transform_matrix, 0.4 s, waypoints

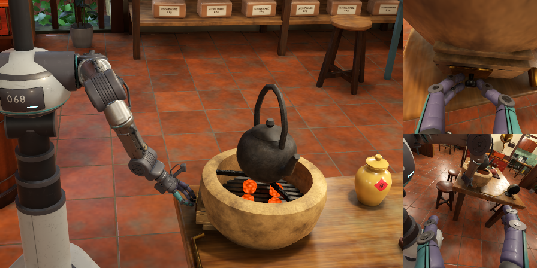R 265 -71 284, 4 92 -39, 93 10 35, 83, tips 0 -50 96, 8 49 97, -8 49 97. L 288 429 42, 17 73 -66, 97 -23 0, 14, tips 0 14 96, 8 -12 97, -8 -11 97. Camera 1509 215 928, -86 17 -48, 17 99 4
right matrix: -0.366 0.930 0.044 0.265 0.374 0.104 0.921 -0.071 0.852 0.354 -0.386 0.284; gripper: 0.083; thumb: 0.000 -0.050 0.096; index: 0.008 0.049 0.097; middle: -0.008 0.049 0.097
left matrix: 0.152 0.973 0.174 0.288 0.645 -0.231 0.728 0.429 0.749 0.002 -0.663 0.042; gripper: 0.014; thumb: 0.000 0.014 0.096; index: 0.008 -0.012 0.097; middle: -0.008 -0.011 0.097

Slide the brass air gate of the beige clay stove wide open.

right matrix: -0.366 0.930 0.044 0.265 0.375 0.104 0.921 -0.071 0.852 0.354 -0.386 0.284
left matrix: 0.152 0.973 0.174 0.293 0.645 -0.231 0.728 0.428 0.748 0.002 -0.663 0.042; gripper: 0.009; thumb: 0.000 0.015 0.096; index: 0.008 -0.005 0.097; middle: -0.008 -0.004 0.097
